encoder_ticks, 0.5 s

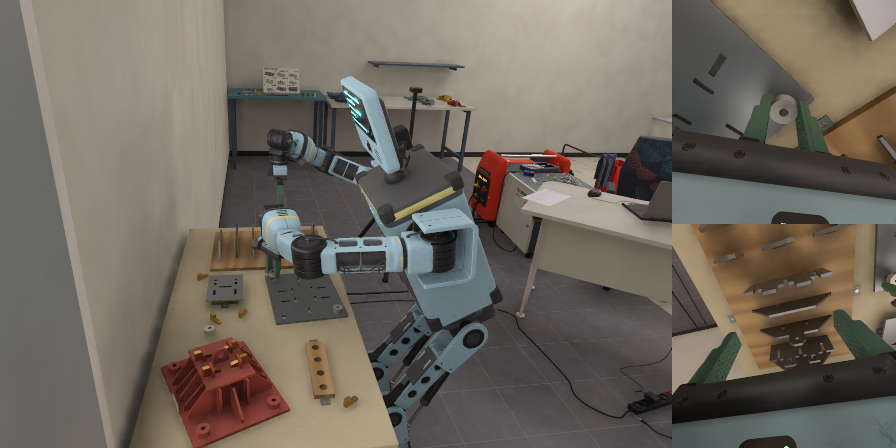R joints 115 64 -61 111 -81 115 -131, 440 -351 1070, 1 1 -100, 0 100 1, 110. L joints 110 -5 -89 75 82 -91 115, 475 -104 885, 1 1 -100, 57 -82 0, 29. Torso joints 402. Base. Camera 539 1296 1677, -17 -90 -40, -98 17 5
3355,2777,1353,3308,1130,3354,552,110,3302,1989,1041,2902,2984,1018,3355,29,402,0,0,2048

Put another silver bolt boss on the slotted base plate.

3355,2777,1354,3309,1130,3354,553,110,3285,1987,1033,2895,2975,1028,3351,0,402,0,0,2048
